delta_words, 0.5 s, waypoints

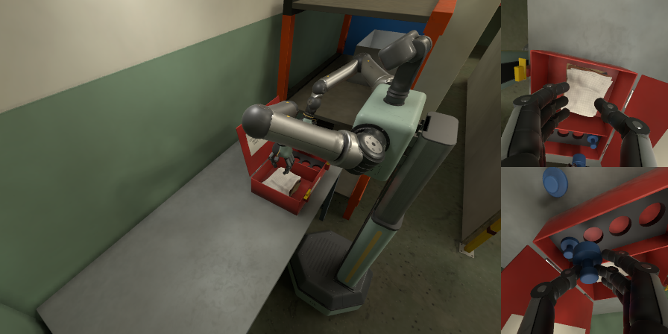R 270 834 1109, -30 93 -23, 60 0 -80, 13, tips 0 -11 145, 23 34 146, 0 20 144, -23 34 146. L 139 781 831, 0 100 0, -89 0 45, 39, tips 0 24 145, 23 -31 147, 0 -33 146, -23 -30 146. Base. Camera 1016, -1 69 73, 100 1 0

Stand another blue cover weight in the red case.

R right 2 near 9 cw 16 close 13t500507497i500500500m500488496r500500500 L right 0t500499500i500501500m500500500r500499500 B500500500
